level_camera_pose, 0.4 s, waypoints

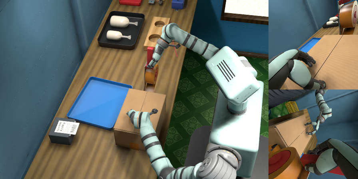R 18 1304 1376, -48 87 9, -34 -8 -94, 16, tips 12 24 105, 18 53 105, 4 53 105. L -58 1426 1117, 21 93 31, 73 6 -68, 50, tips 12 -8 104, 18 -70 106, 3 -71 105. Base. Camera 1585, -4 73 68, 100 5 0
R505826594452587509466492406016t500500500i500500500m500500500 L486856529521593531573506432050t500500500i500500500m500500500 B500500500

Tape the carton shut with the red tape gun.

R503826587441580498458467415001t503528488i499484494m500489495 L486857529521593531573506432049t498499500m499500500
